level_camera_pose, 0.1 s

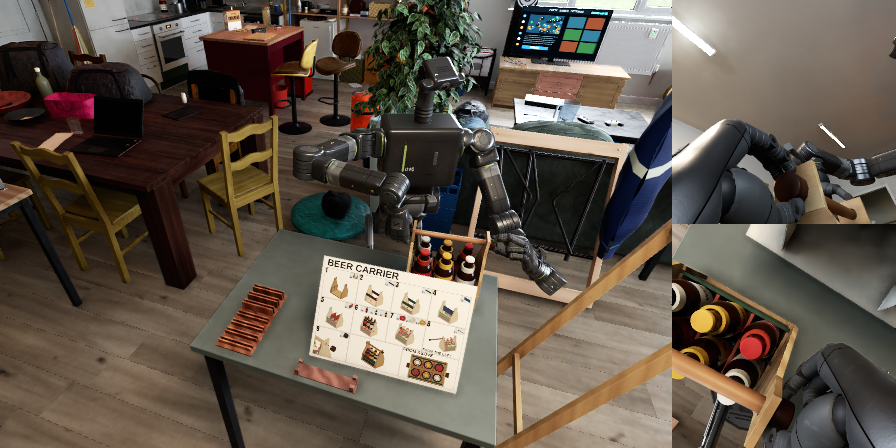R 245 757 1014, 40 60 70, -15 79 -59, 15, tips 15 25 124, 15 66 125, 7 45 63, -10 43 56, -22 42 51. L 504 761 953, -96 -1 28, 4 98 18, 23, tips 16 -28 125, 23 -67 126, 7 -67 125, -10 -43 56, -22 -42 51. Base. Camera 993, 1 59 81, 100 -1 0
R561689503540560570485579441015t500500500i500500500m500500500r500500500l500500500 L626690488404499528504598518023t500500500i500500500m500500500r500500500l500500500 B500500500

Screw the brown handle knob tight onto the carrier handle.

R561689503539564566484576437016t500499500i500501500r500499500 L626690488404499528510591539008t503467487i498519494m499516494
